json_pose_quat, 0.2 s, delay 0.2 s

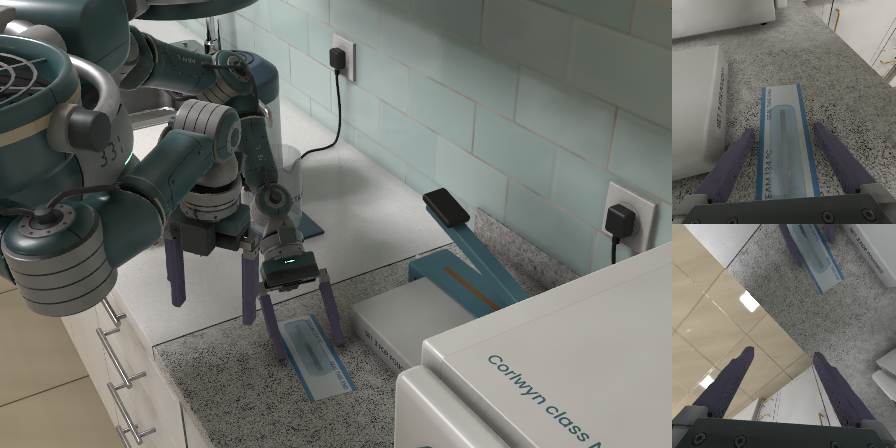R 277 -64 221, -7 2 -100, 100 -6 -7, 80. L 330 134 14, 44 -63 -64, -82 -58 0, 80. Camera 634 -807 813, -23 83 -51, 97 26 -2
{"right": {"position": [0.277, -0.064, 0.221], "rotation": [0.032, -0.729, -0.683, 0.019], "gripper": 0.080}, "left": {"position": [0.330, 0.134, 0.014], "rotation": [0.196, 0.804, -0.417, 0.377], "gripper": 0.080}}

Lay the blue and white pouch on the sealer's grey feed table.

{"left": {"position": [0.330, 0.134, 0.012], "rotation": [0.195, 0.806, -0.417, 0.372], "gripper": 0.068}}
